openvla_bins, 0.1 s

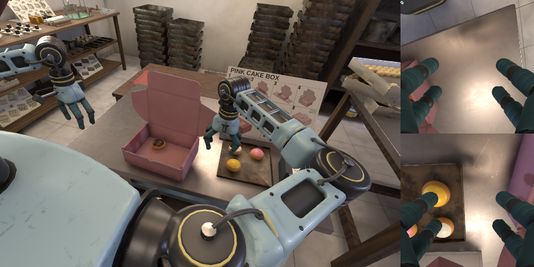R 72 42 677, -9 74 67, -97 -23 12, 62, tips 19 -39 131, 19 39 131, -19 39 131, -19 -39 131. L -412 -52 661, -7 75 66, -82 -42 38, 62, tips 18 39 131, 19 -39 131, -19 -39 131, -19 39 131. Base. Camera 1447, 8 -75 -66

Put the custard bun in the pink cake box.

135 136 137 128 128 127 142 128 128 128 128 128 128 128 128 128 128 128 128 128 128 128 128 128 128 141 128 128 128 128 128 128 128 128 128 128 128 128 128 128 128
